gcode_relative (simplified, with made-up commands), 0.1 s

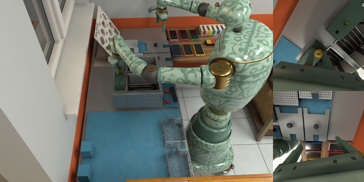R 588 -340 192, 0 0 -100, 70 -71 0, 110. L 609 231 208, 0 0 -100, -54 -84 0, 25. Base. Camera 20 1121 1226, 31 -59 -75, -89 -46 -1

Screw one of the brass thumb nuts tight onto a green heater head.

T2 G91 G1 X0.0 Y0.0 Z0.0 A0.0 B0.1 C-11.3 S0.0
